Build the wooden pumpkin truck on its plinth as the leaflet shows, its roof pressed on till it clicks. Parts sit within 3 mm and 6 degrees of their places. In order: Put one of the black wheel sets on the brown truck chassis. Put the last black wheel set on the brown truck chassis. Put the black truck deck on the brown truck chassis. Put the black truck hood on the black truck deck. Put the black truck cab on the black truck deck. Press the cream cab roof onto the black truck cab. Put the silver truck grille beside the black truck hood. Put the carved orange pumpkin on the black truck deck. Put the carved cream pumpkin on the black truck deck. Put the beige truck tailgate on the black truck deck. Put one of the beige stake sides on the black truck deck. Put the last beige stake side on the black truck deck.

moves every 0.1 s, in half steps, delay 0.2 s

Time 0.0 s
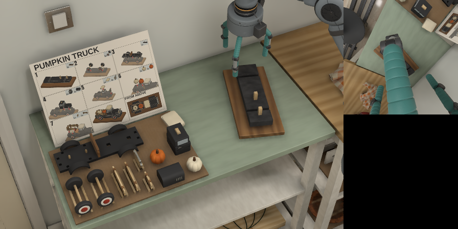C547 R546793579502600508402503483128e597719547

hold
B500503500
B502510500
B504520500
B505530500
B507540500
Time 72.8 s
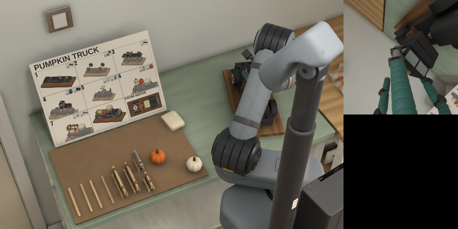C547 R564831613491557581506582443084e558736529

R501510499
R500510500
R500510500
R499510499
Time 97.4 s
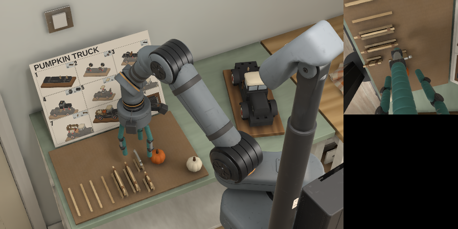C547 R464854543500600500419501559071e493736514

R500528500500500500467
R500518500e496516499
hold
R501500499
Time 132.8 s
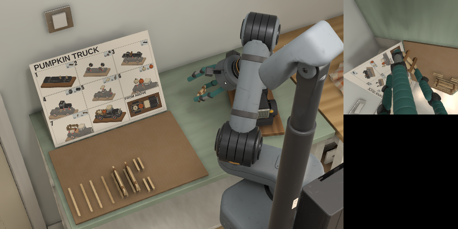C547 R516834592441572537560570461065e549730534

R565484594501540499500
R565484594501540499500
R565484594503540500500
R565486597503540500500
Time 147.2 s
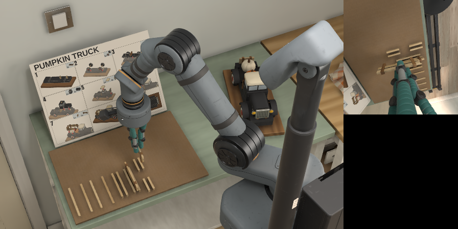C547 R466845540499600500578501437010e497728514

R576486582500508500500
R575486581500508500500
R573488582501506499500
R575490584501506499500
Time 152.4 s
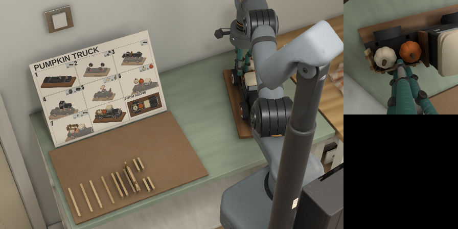C547 R554854632500600500559500419017e557759577

R491432489500502500500
R468440464499508499500
R444456437499514499500
R427476421499516499500
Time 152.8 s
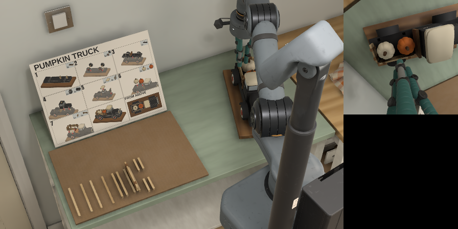C547 R553843632500600501558501419017e556752574

R424490415499516499500
R425498414497516500500
R426500415497516500500
R425502414497516500500
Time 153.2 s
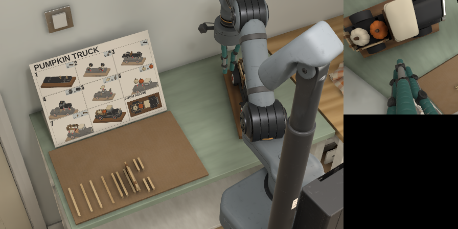C547 R537836614500600501548501412017e546738562

R425504414500516500500
R425504414500518500500
R424504415497518500500
R424506415497516500500
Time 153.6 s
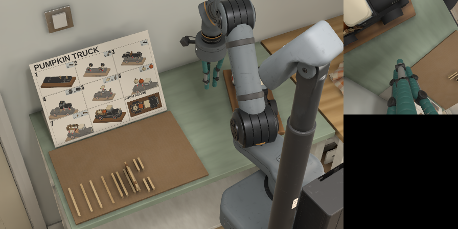C547 R521837596500600501537501407017e535730549

R425508416497516500500
R426508415499516499500
R425510414500516500500
R424512415499516501500
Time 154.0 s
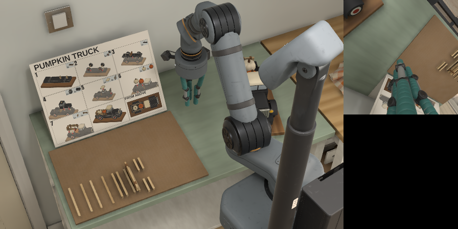C547 R505838577500600500524500403017e524726537

R425512416499516501500
R427514418500516500500
R428516416500516500500
R429518418497516500500
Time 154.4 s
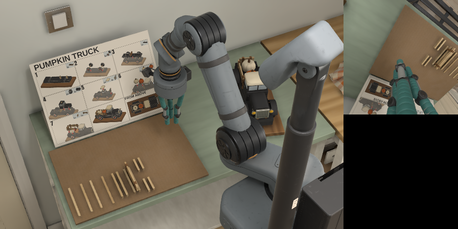C547 R491840561500600500514500401017e514724526

R431518422499516501500
R432520426499516501500
R437522427500514500500
R438524432500512500500
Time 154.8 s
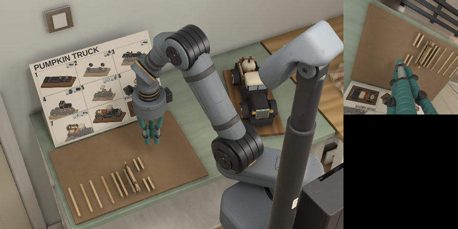C547 R474845542500600500500500400017e503726515

R444526437499512501500
R460532455499508501500
R478534476500504500500
R491524492
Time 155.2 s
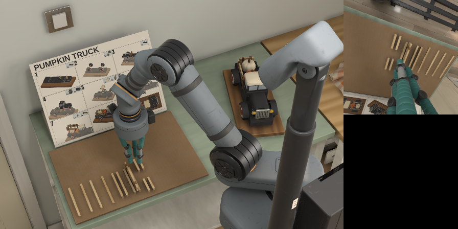C547 R461850528500600500490500400017e493730506

R499508499500500503500
hold
hold
R499514501500500500507
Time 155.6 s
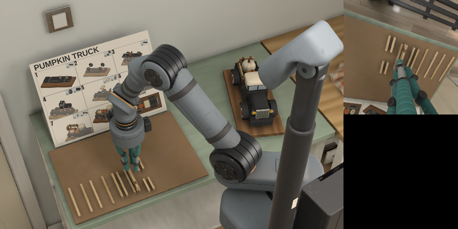C547 R460854526500600500489500401017e489733505

R497530500
R499538499
R499538499
R500534500500502503500
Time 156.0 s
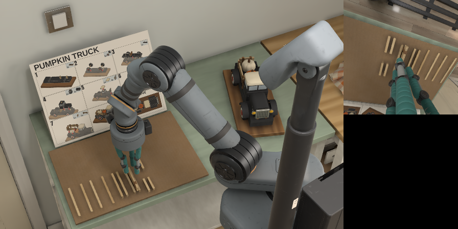C547 R459858526500600500489500401024e488735506

R500530500
R500518500
hold
hold
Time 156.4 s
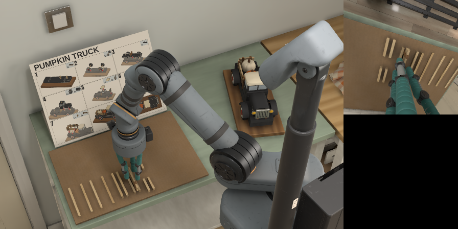C547 R460865525499600500488499401024e485740508

hold
R501504501501498499476
R501506501
hold
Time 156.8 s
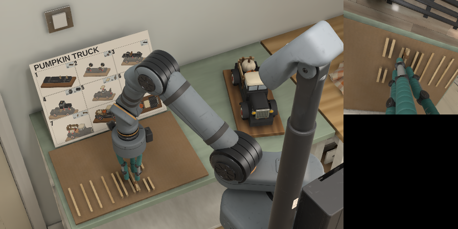C547 R459866525499600500489500401024e484740508

R500502500
hold
R500498500
R500482500
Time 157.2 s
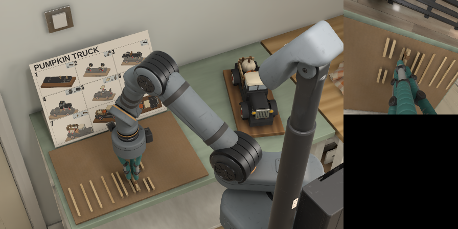C547 R459866526499600500489500401011e484741508

R503462503
R514450514
R530446529499502499500
R548446552499504499500
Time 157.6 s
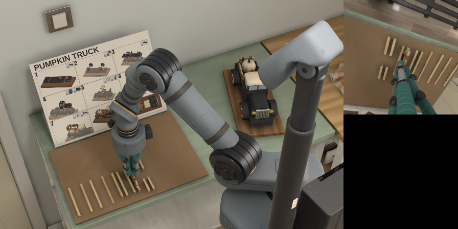C547 R460861526499600501489501401010e486738507

R560448567499506499500
R571454574499506499500
R575458575500506500500
R578464572501506499500
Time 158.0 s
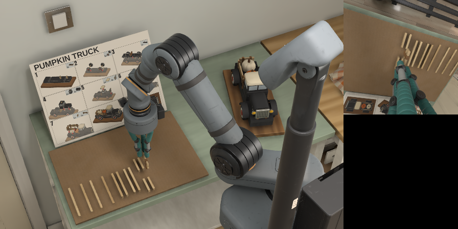C547 R471849538499600500486500401010e496730511

R579466574500506497500
R579470574499506499500
R580472575500506500500
R582474574501506499500
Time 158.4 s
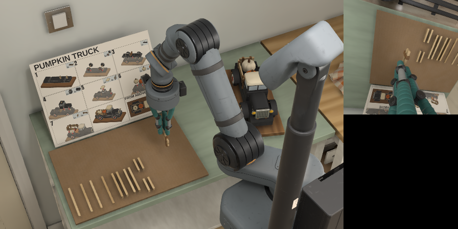C547 R487841554499600500482500402010e509724519

R582472574501506499500
R580474575500508500500
R580476575500506500500
R580478575500506500500
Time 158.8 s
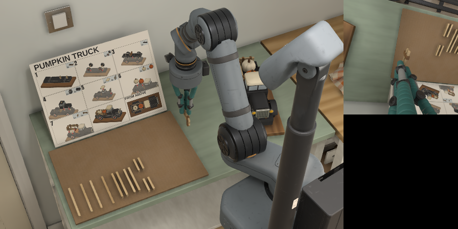C547 R503836567499600500478500402010e521722527

R580478575501506499500
R580478575501508499500
R580480575
R579482577500506500500
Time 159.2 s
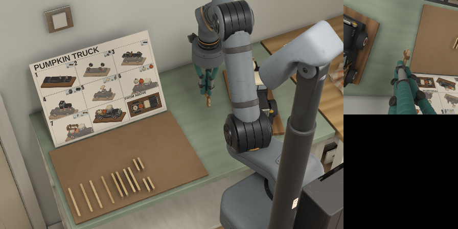C547 R522830586499600500473500404010e532723537

R580482578500506500500
R580482578501508499500
R579486577501506499500
R580490575503506500500
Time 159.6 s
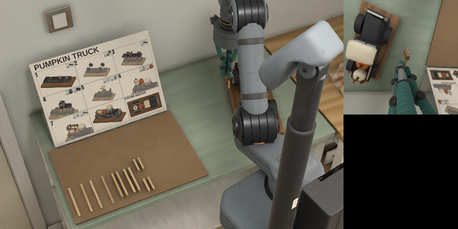C547 R540826602500600499468499405010e543727548

R579496576501506501500
R576504574501506501500
R573516571503506500500
R565536563503506500500
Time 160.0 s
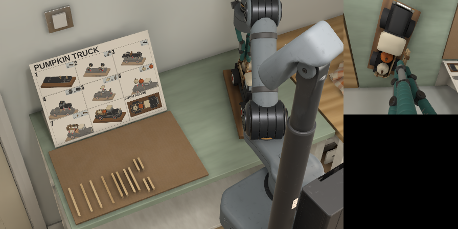C547 R556825618500600499464499407010e554734560

R552554553
R540568542503502500500
R532572533503502500500
R517564522
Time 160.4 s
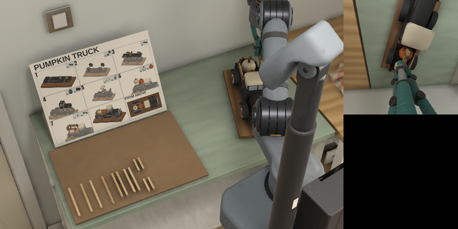C547 R570833631500600499461499408010e565748572

R506550511
R500528503
hold
hold
